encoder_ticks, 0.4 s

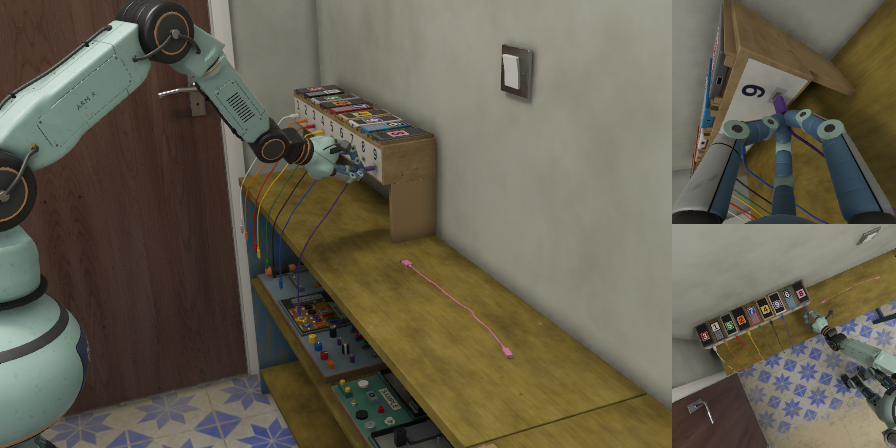R joints -23 49 87 -153 28 -18, 719 270 939, 88 16 -45, -46 -1 -89, 0, tips 0 -6 145, 9 3 147, -6 3 148. Torso joints 277. Base. Camera 9 -1189 1460, 38 85 -37, 90 -43 -5
1783,2600,3033,311,2368,1848,0,0,-6,145,9,3,147,-6,3,148,277,0,0,2048

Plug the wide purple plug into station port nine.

1788,2611,3007,313,2355,1842,0,0,-3,144,-1,0,142,4,-3,142,277,0,0,2048
